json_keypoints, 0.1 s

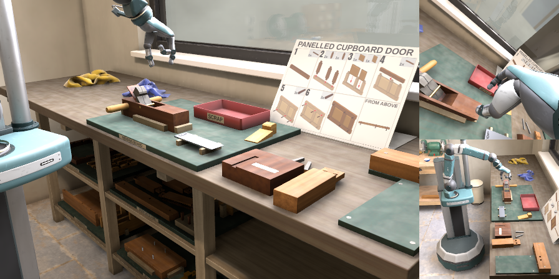R 210 495 228, -4 1 -100, 38 93 0, 31, tips 15 15 124, 15 78 125, 6 44 74. Base. Camera 1089 -437 410, -57 75 -32, 80 60 -3
{"arm": {"points": [214.8, 493.1, 348.0, 200.3, 471.2, 228.2, 219.4, 518.3, 228.0], "thumb": [15.2, 15.3, 124.2], "index": [15.2, 78.4, 125.3], "middle": [6.4, 43.9, 74.3]}, "base": [0.0, 0.0, 0.000]}

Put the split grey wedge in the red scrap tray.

{"arm": {"points": [170.1, 523.3, 351.2, 156.4, 500.8, 231.3, 171.7, 549.6, 231.3], "thumb": [15.2, 15.7, 124.5], "index": [15.7, 78.6, 125.4], "middle": [6.4, 44.1, 74.0]}, "base": [0.0, 0.0, -0.001]}
